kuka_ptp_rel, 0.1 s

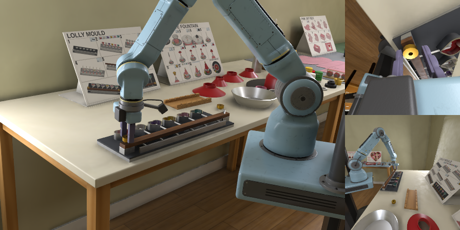R joints -10 38 13 114 -25 35 -20, 500 159 846, 0 -1 -100, 72 -69 1, 37. Torso joints 490. Base. Camera 145 1149 1303, 22 -91 -34, -96 -26 7

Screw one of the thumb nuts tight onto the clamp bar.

PTP_REL {A1 2.49, A2 0.16, A3 2.89, A4 0.60, A5 -3.55, A6 0.25, A7 -9.38}
